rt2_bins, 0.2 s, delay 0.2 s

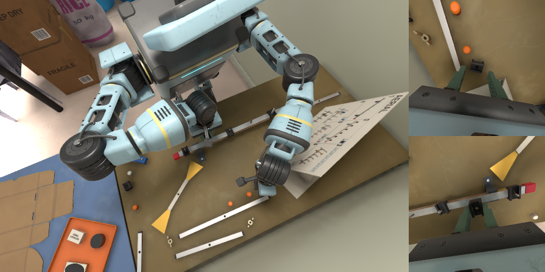R 353 -97 130, 0 0 -100, -11 -99 0, 27. L 598 -14 65, 0 0 -100, -86 50 0, 50. Base. Camera 634 -199 779, -40 13 -91, 49 87 -9

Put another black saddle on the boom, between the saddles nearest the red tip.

0 128 128 122 128 128 129 252 128 128 128 128 128 128 140 128 128 128
